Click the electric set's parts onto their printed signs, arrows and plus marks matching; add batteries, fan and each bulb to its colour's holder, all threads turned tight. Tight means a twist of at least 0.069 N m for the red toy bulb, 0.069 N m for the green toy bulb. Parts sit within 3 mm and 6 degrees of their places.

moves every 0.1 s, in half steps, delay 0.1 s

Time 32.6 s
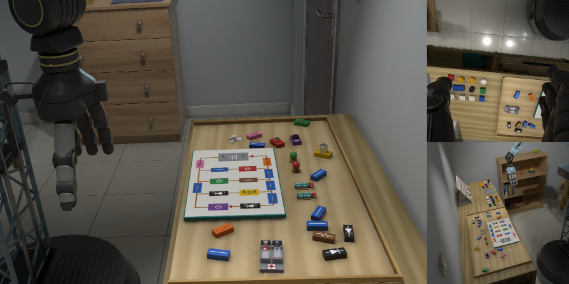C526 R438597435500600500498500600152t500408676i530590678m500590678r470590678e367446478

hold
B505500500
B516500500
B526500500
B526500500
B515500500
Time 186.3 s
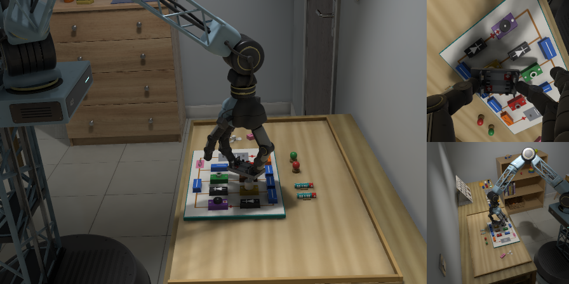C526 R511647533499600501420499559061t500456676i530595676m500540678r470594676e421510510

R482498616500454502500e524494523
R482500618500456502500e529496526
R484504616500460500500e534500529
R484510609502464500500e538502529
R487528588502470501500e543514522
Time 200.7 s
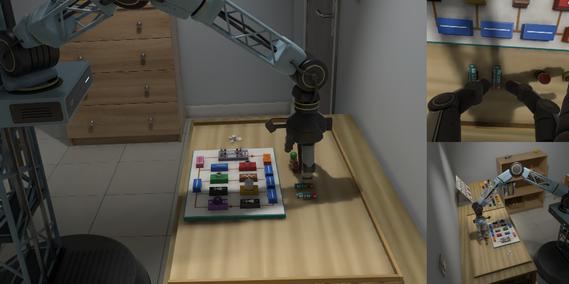C526 R552661536501600500502500600024t500475676i530622659m500523678r470624658e454530527

R498534500t500505500
R500524500t500505500i500503497m500495500
R500512500t500505500m500495500
Rt500505500m500495500
Rt500505500m500495500
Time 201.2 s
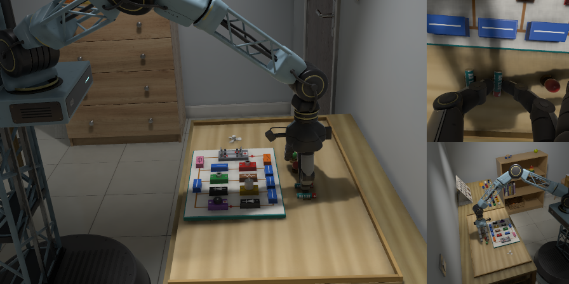C526 R552667536501600500502500600010t500482676i530621661m500516678r470624658e456533527

Rt500501500m500499500
Rt500503498i500503497m500495497r500499500
Rt500505497i500500499m500492496r500497503
Rt500505498i500498502r500495504
Rt500505498i500498502m500493498r500496503
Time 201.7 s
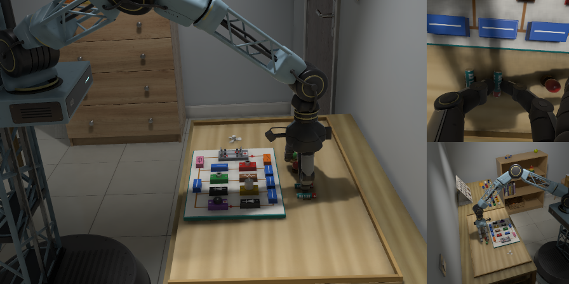C526 R552667536501600500502500600007t500483675i530618663m500514677r470620661e456533527

R500500502
R500496502i500499500r500494504
R500474502i500499501r500494504
R499448502500506500500i500498501r500494504
R489424507500534500500i500496502r500495503
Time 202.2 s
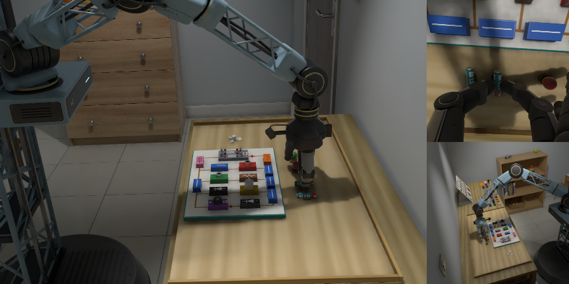C526 R552662536501600500504500600007t500483675i530616664m500513678r470612667e455530527

R481418515500566500500i500499501
R471428526500584500500e473424540
R459446535500588500500
R454464538502588501500
R453474541502586501500
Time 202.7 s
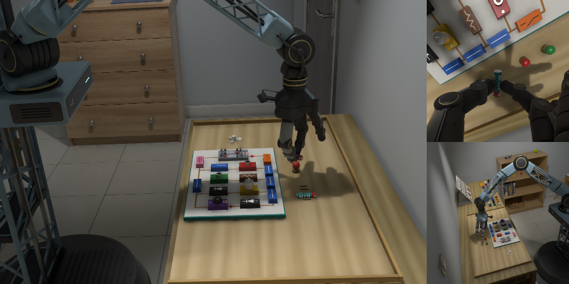C526 R543646543501600500569499572007t500483675i530614666m500513678r470608669e448510538

R453486541500586502500
R453490541500588500500
R455494540500588500500
R454496538500586502500e489462552
R454500538500586502500
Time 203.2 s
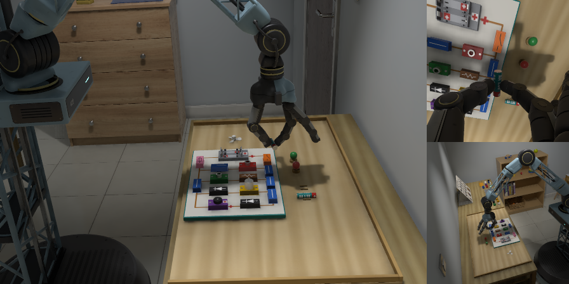C526 R532643553502600500600498507007t500483675i530614666m500513678r470608669e444499552

R454500538500586500500
R453498541500588500500
R453498541502588501500
R453500541502586501500
R449502544500586500500
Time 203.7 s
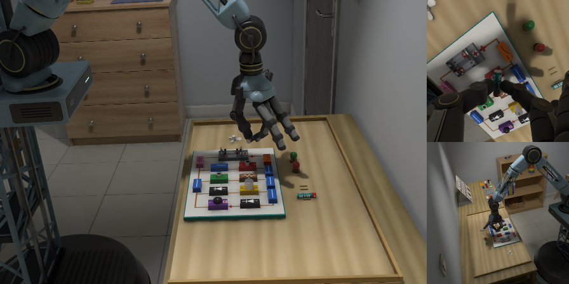C526 R518643564501600501568500427007t500483675i530614666m500513678r470608669e440488570

R446508549500586500500
R446518549500584500500
R456540538500576502500e511502545
R470558526500560502500e528518530
R485560512500534502500e534526514
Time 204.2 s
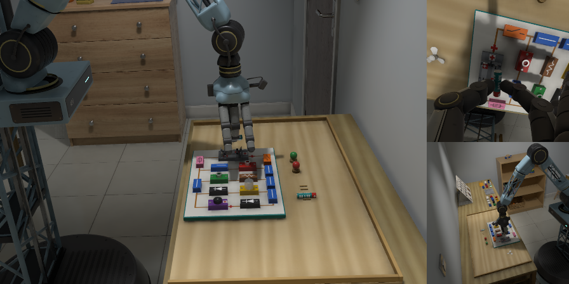C526 R506649575501600500507500400007t500483675i530614666m500513678r470608669e439485583

R495548505e530524503
R500524500e516514498
Re506504499
hold
hold
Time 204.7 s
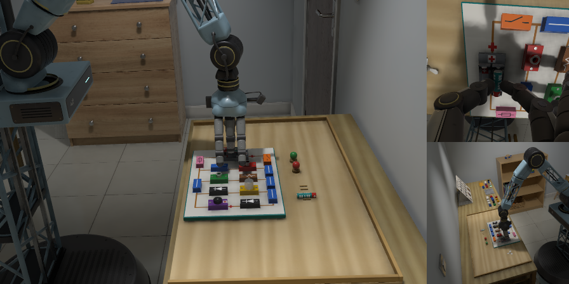C526 R505658576501600500498500400007t500483675i530614666m500513678r470608669e445490585

R498502499499500502500
R496502499499500504500
hold
R498502500500500502500
R498506500
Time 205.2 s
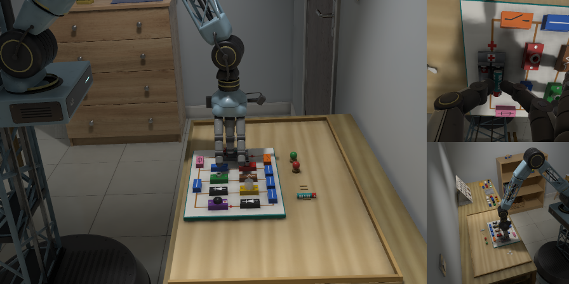C526 R504658576499600500498500400007t500483675i530614666m500513678r470608669e446491585

R500508500
R500510500
R500510500
R498508500
hold
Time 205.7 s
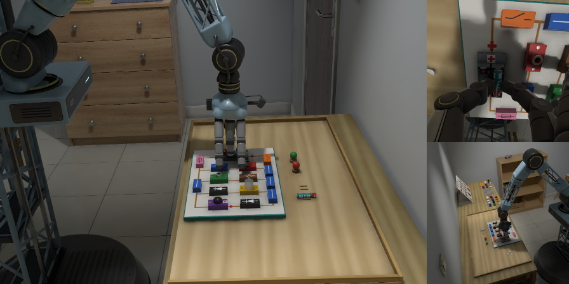C526 R504660576498600500498500400006t500484675i530614666m500513678r470608669e447492585

hold
R500502500t500503499m500495498
R500500500t500501500m500498500
Rt500499500i500501500m500501500
hold
Rt500499500m500501500
R500498500t500499500i500500501m500501500
R500486500496500501500t500496500i500498501m500503500
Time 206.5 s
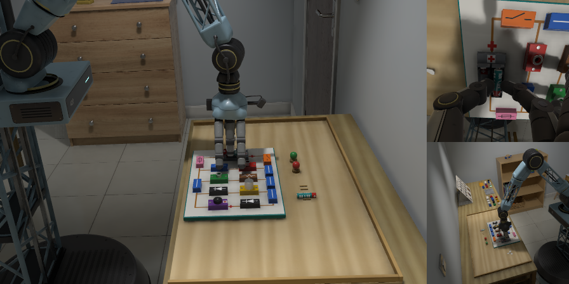C526 R504660576498600500498500400009t500482675i530614666m500515678r470608669e447492585

R500474498494500500500t500492500i500503498m500508500r500505497
R499474490492500500500i500506495r500510493
R500484475492500500500t500496500i500506495r500512491
R503496472494500500500i500505496r500510492
R502504475i500505496m500501500r500507495
